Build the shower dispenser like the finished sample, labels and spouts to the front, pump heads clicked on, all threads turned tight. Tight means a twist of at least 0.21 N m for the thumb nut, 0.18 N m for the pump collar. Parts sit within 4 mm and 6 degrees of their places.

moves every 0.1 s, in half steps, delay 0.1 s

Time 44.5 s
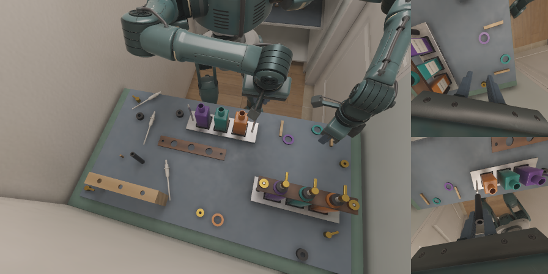C566 R530633338506596525402501522017e457579353 L581652316501600500569500572032e614587382

hold
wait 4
R500518500
R502534500
R502534500500502500500
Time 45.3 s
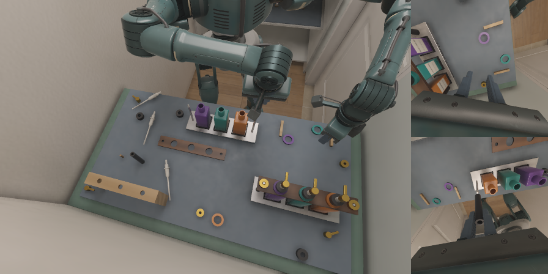C566 R530636338506596526402500522017e457581352 L581652316501600500569500572032e614587382

R500528500
R500532500
R500544500e502510496
R500558500e502518494
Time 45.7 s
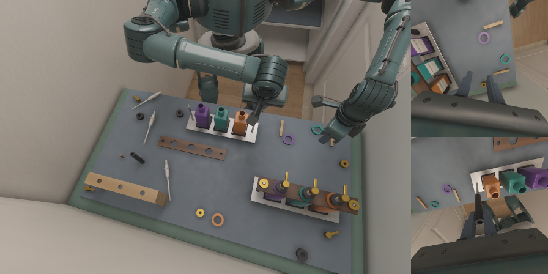C566 R530643338507596526403500523017e457583351 L581652316501600500569500572032e614587382

R500568500
R500576500
R500574500
R500564500
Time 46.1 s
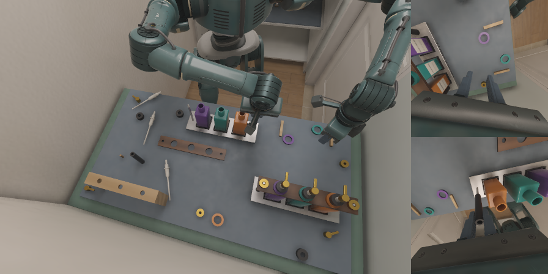C566 R530659338506596526403500523017e458591349 L581652316501600500569500572032e614587382

R500550500
R500536500
R500522500
R500510500
